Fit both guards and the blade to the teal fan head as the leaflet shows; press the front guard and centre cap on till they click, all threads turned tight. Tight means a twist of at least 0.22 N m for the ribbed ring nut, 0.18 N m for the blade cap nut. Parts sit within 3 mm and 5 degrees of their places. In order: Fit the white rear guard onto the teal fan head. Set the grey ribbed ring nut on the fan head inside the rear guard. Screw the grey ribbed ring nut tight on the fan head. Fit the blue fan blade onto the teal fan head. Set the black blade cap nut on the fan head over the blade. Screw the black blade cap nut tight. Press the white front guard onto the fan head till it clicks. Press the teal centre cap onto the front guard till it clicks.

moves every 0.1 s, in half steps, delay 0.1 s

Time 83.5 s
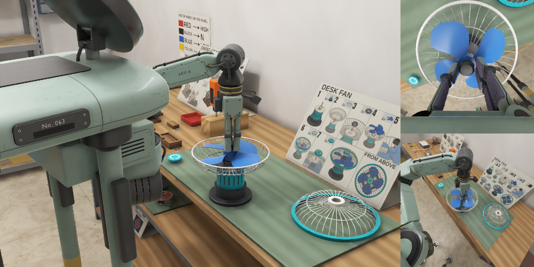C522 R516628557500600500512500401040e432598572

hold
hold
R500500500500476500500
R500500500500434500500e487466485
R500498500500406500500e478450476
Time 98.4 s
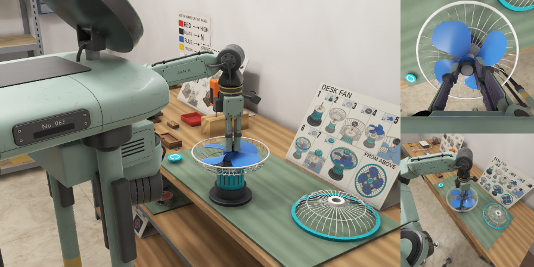C522 R516628557500600500512500401031e431595570

hold
hold
R499500499499500501511
hold
hold
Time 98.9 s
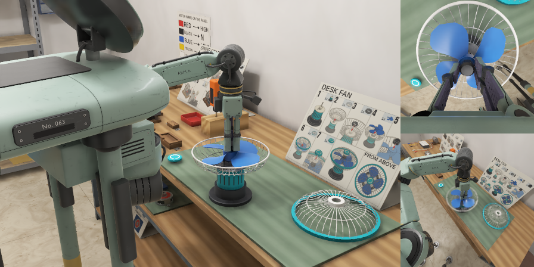C522 R516628557500600500508500400031e431596571

R500500500
hold
hold
R500500500500476500500e493484493
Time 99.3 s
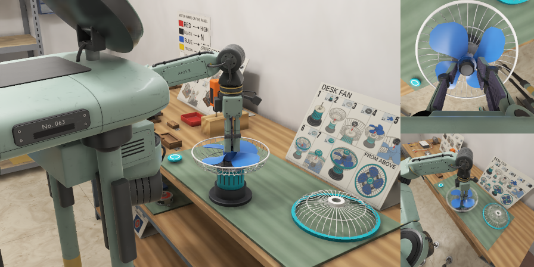C522 R516628557500600500508500400043e431596571

R500500500500434500500e484462482
R500498500500406500500e482450475
R500498500500400500500e482448472
R500500500500396500500e488470483
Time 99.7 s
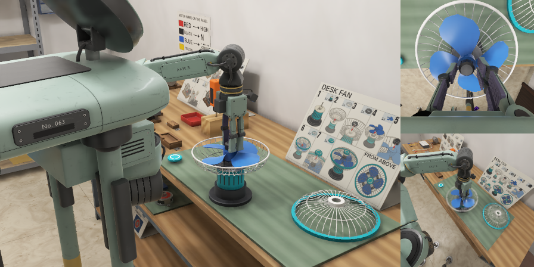C522 R516628557500600500556500417043e429589567

R500500500500394500500e496484490
R500500500500398500500e497496497
R500500500500398500500e502508504
R500500500500398500500e500500500
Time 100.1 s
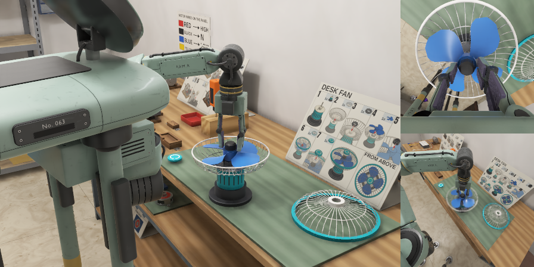C522 R516628557500600500598500481043e427584565

R500500500500396500500e499498499
R500500500500398500500e497496497
R500500500500398500500e500496497
R500500500500394500500e503504503
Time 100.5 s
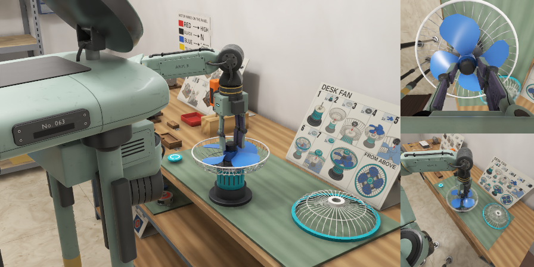C522 R516628557500600500583500555043e427584565

R500500500500396500500e501502501
R500500500500398500500e501498499
R500500500500398500500e503504503
R500500500500396500500e501502501
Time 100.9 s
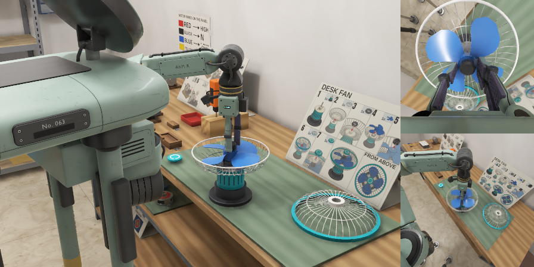C522 R516628557500600500519500598043e427584564

R500500500500396500500e501498499
R500500500500396500500e501502501
R500500500500396500500e500500500
R500500500500398500500e500498500
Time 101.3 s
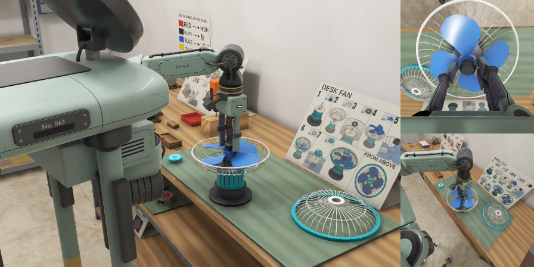C522 R516628557500600500452500588043e427584565

R500500500499396499500e499504501
R500500500499396499500e500502500
R500500500500396500500e500496497
R500500500500420500500
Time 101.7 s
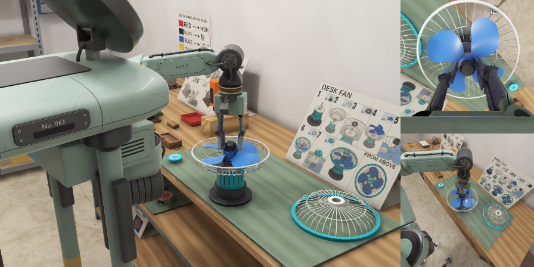C522 R516628557500600500402500519043e427584565

R500500500500462500500
hold
hold
R500500500500502500477
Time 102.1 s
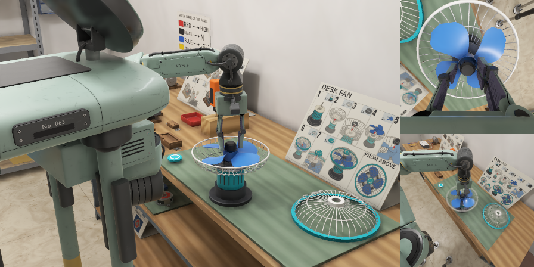C522 R516628557500600500400500492043e427582564

hold
hold
hold
hold
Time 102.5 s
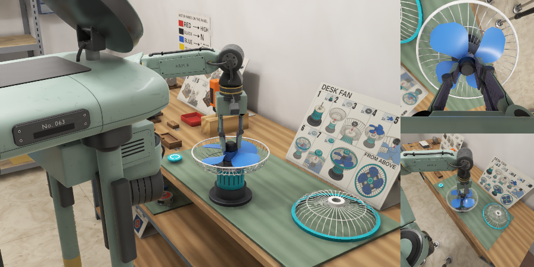C522 R516628557500600500400500492032e427582564

hold
hold
hold
R500500500500524500500
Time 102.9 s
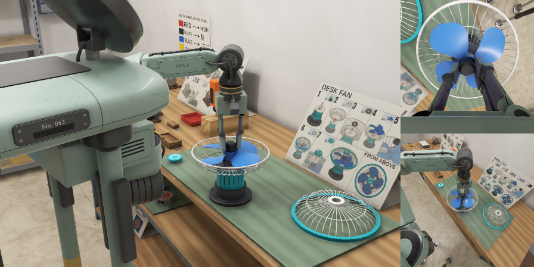C522 R516628557500600500400500492032e427582564

R500500500500564500500
R500500500500592500500e515550528
R503500500500602500500
R503500500500606500500e513528515
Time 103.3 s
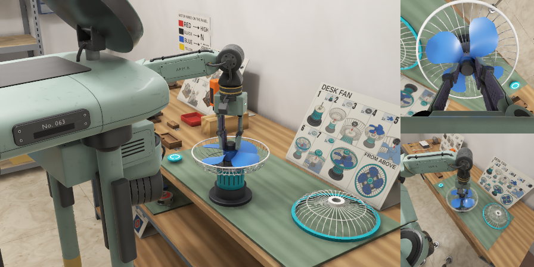C522 R516628557500600500406500533031e429589567

R503500500500604500500e506510506
R503500500500606500500e500498500
R503500500500604500500e497488494
R503500500500604500500e501496499
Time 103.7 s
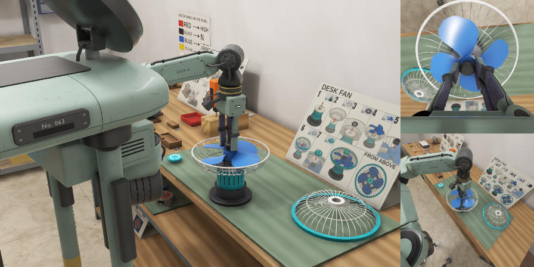C522 R515628557500600500466500594031e430593570

R503500500500604500500e503500500
R501500499500604500500e503498500
R501500499500604500500e501502501
R503500497500606500500e503498500
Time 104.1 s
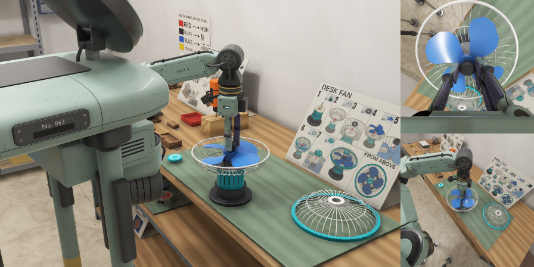C522 R515628557500600500533500594031e430593569

R503500497500602500500e504502501
R503500497500604500500e503498500
R503500497500604500500e500498500
R503500497500604500500e500498500
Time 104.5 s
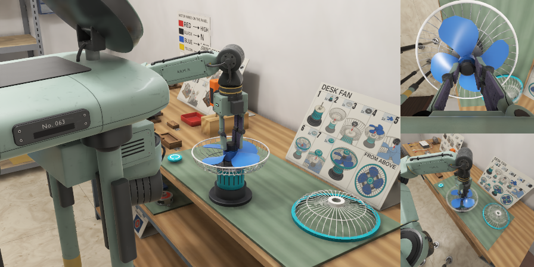C522 R516628557500600500594500534031e430593569

R501500499500604500500e497494497
R500500497500606500500e499496499
R500500497500604500500e501502501
R500500497500604500500e499498499
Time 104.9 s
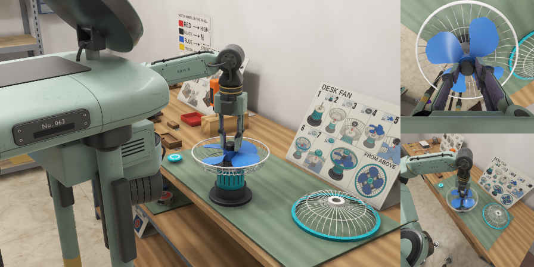C522 R516628557500600500591500458031e430593569

R500500497500606500500e503508503
R500500497500604500500e503506503
R500500497500604500500e504514507
R500500497500580500500e507520510
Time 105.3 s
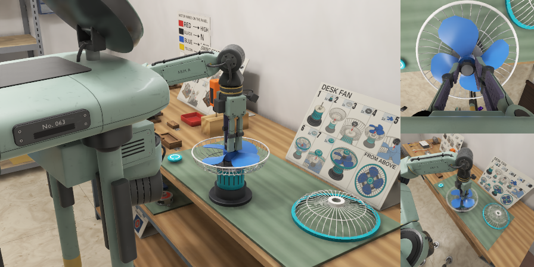C522 R516628557500600500542500409031e430594570

R500500497500538500500
hold
hold
R499500499500500500511
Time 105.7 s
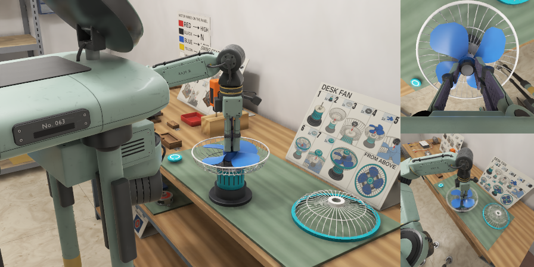C522 R516628557500600500507500400031e431596571

hold
R500500500
hold
R500500500500492500500
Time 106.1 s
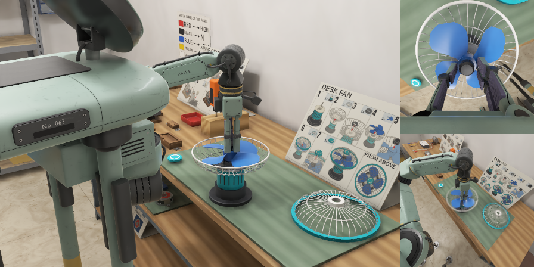C522 R516628557500600500507500400043e431597571

R500500500500456500500e488476489
R500500500500416500500e481456479
R500500500500398500500e481448474
R500500500500396500500e482448472
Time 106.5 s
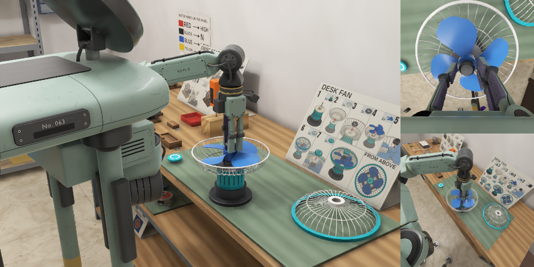C522 R516629557500600500539500408043e430592569

R500500500499396499500e488466480
R500498500499398499500e496490493
R500500500500396500500e499500499
R500500500500396500500e501502501
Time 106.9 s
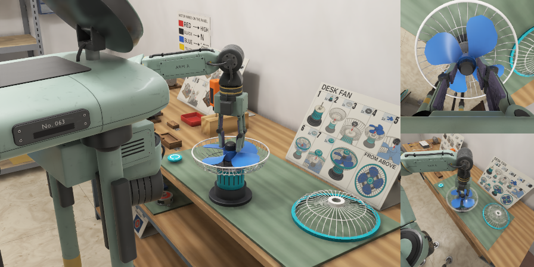C522 R516629557500600500592500462043e427584565

R500500500500396500500e500500500
R500500500500398500500e501502501
R500500500500396500500e501502501
R500500500500396500500e500500500
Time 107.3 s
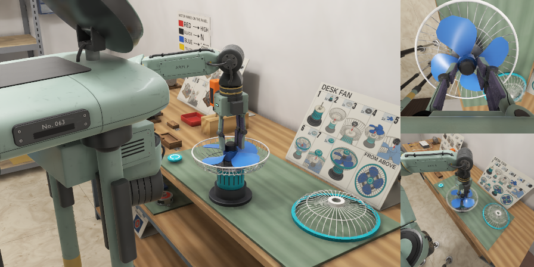C522 R516629557500600500588500548043e427584565

R500500500500398500500e501502501
R500500500500396500500e501502501
R500500500500396500500e498492496
R499500499500394500500e499498499
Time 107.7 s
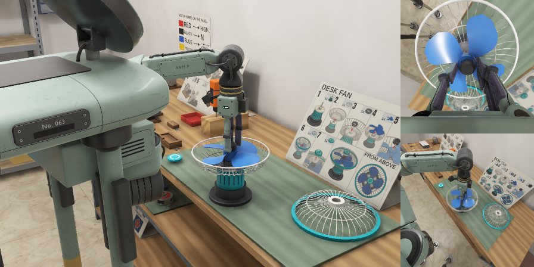C522 R516628557500600500539500592043e427585565

R500500500500396500500e502506504
R500500500499396499500e501498499
R500500500499396499500e499498499
R500500500500404500500e501502501
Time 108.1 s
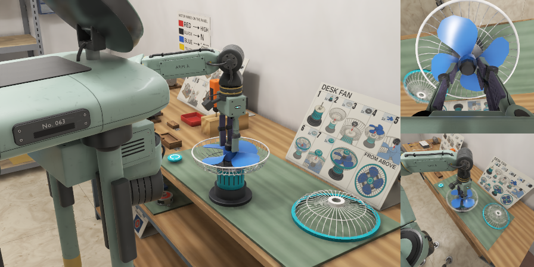C522 R516629557500600500461500592043e427584565

R500500500500442500500
R500500500500480500500
hold
R500500500500500500477
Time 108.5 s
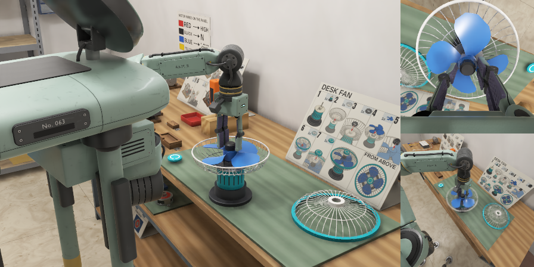C522 R516628557500600500424500565043e427584564

hold
hold
hold
hold
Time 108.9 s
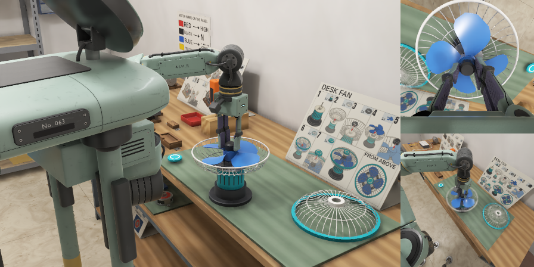C522 R516628557500600500424500565032e427584564

hold
hold
hold
R501500499500508500500
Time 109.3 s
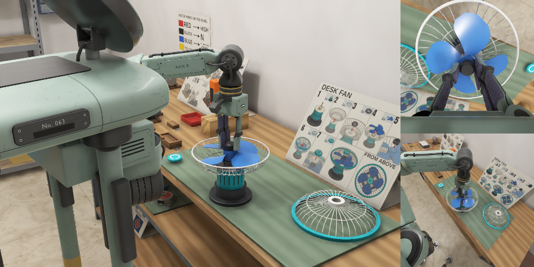C522 R516628557500600500424500565031e427584564

R501500499500546500500
R501500499500588500500
R501500499500608500500e519550526
R501500499500610500500e510524513
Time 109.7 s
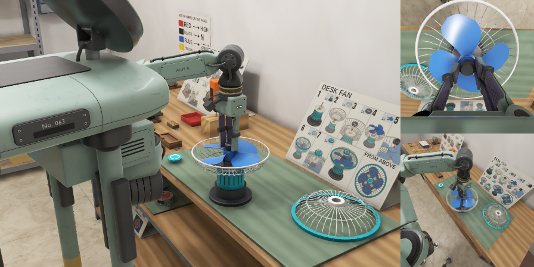C522 R516629557500600500459500591031e429590568

R501500499500610500500e503504503
R501500499500610500500e504508504
R501500499500610500500e503500500
R501500499500610500500e498492496
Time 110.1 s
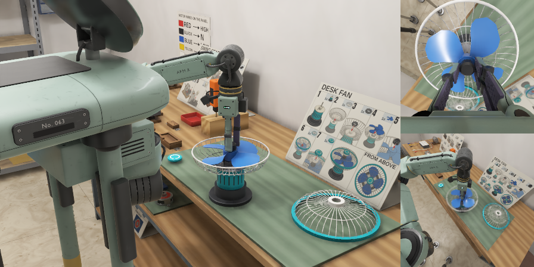C522 R516629557500600500539500592031e430593570

R501500499500610500500e504502501
R501500499500612500500e501502501
R501500499500608500500e498490496
R501500499500610500500e501502501
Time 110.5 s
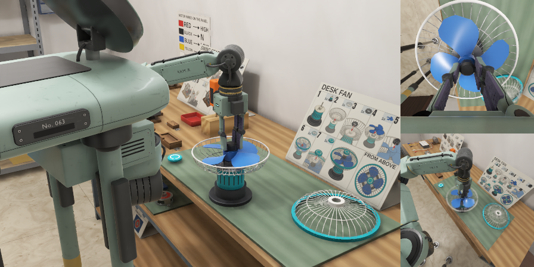C522 R516629557500600500594500535031e430593569

R501500499500612500500e501502501
R501500499500612500500e503504503
R501500499500608500500e501502501
R501500499500608500500e497494497
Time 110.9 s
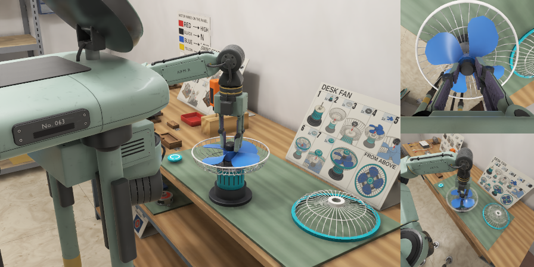C522 R516629557500600500589500455031e430593570

R501500499500612500500e503506503
R501500499500608500500e500506503
R501500499500590500500e502508504
R501500499500574500500e506518508
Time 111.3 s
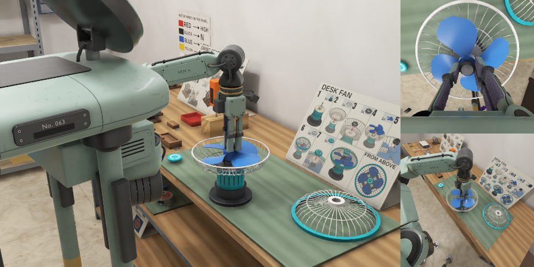C522 R516629557500600500530500405031e430594570

R501500499500554500500
R501500499500540500500
R501500499500524500500
hold
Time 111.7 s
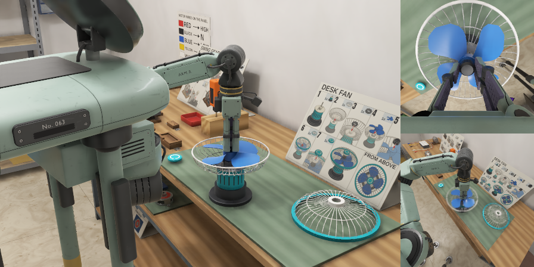C522 R516629557500600500496500400031e432598572

hold
R500500500500510500500
R500500500500516500500
R500500500500514500500e499504501
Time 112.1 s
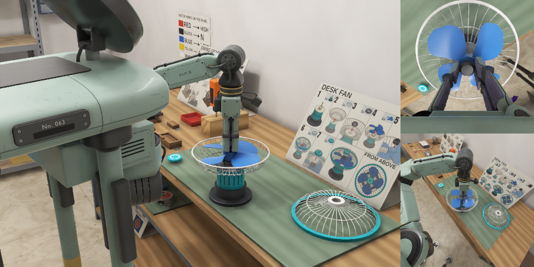C522 R516629557500600500491500400031e432599572

hold
hold
R501500499500504500512
hold
